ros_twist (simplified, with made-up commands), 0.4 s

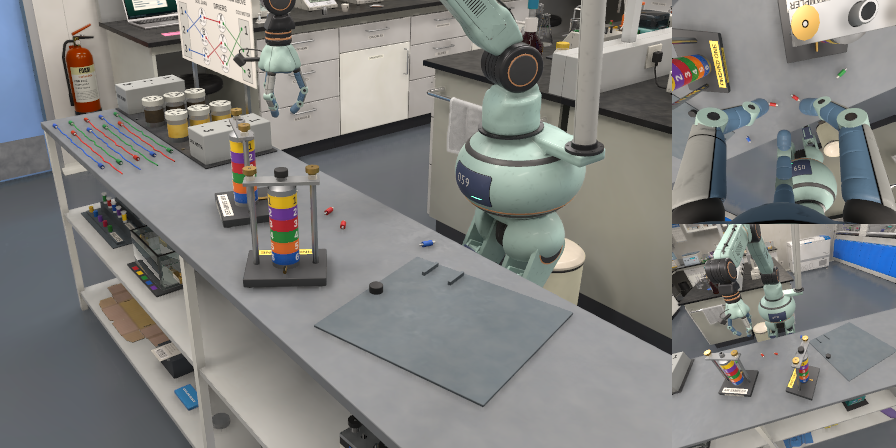R 561 -114 299, 1 -1 -100, -78 -63 0, 40, tips 0 -28 147, 24 14 147, -24 14 146. Base. Camera 1161 1389 783, -40 -81 -44, -89 45 -2

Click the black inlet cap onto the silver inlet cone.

twist: {linear: {x: -0.050, y: 0.224, z: -0.077}, angular: {x: 0.02, y: 0.00, z: 0.27}}
gripper: {position: 0.040}
thumb: {thumb_x: 0.000, thumb_y: 0.000, thumb_z: 0.000}
index: {index_x: 0.000, index_y: 0.000, index_z: 0.000}
middle: {middle_x: 0.000, middle_y: 0.000, middle_z: 0.000}
cmd_vel: {linear: {x: 0.000, y: 0.000}, angular: {z: 0.000}}
